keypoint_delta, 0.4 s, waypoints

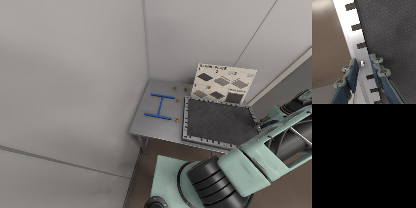R 701 644 313, 0 100 -1, -98 0 21, 26. Base. Head 12 52. Camera 715, 0 79 61, 100 0 0

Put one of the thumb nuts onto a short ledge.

R499500500520500496480500504 B500500500
